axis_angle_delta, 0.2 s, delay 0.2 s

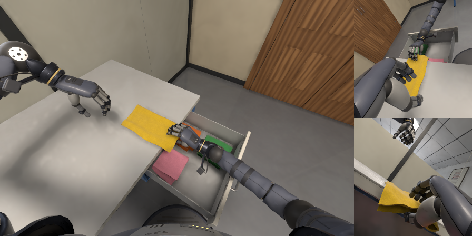R 478 40 803, 40 75 -53, 25 47 85, 34, tips 15 23 124, 21 71 125, 4 72 125, -12 71 122, -28 73 109. L 435 296 1018, -13 -4 -99, -20 98 -1, 40, tips 15 -19 124, 21 -74 125, 4 -75 125, -13 -75 122, -28 -77 109. Base. Head 2 52. Camera 125 3 1397, 62 2 -79, 4 -100 0

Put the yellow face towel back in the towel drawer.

right position: 0.0 0.0 0.0; gripper: 3.3; thumb: 0.0 0.0 0.1; index: 0.0 0.0 0.1; middle: 0.0 -0.1 0.0; ring: 0.0 0.1 0.0; little: 0.0 0.1 0.0
left position: 0.0 0.0 0.0; thumb: 0.0 0.0 0.0; index: 0.0 0.0 0.0; middle: 0.0 0.0 0.0; little: 0.0 0.0 0.0
